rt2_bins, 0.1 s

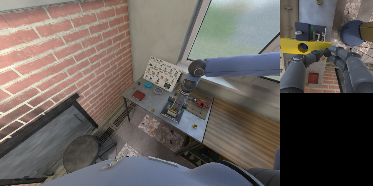R 544 -271 1011, -1 4 -100, -88 47 2, 11, tips 0 -18 176, 15 16 178, -15 16 178. Base. Head 2 50. Camera 133 -5 1669, 64 3 -77, 4 -100 0

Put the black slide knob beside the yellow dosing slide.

0 128 128 128 128 128 128 255 128 128 128 128 128 128 128 128 128 128 128 128 128 128
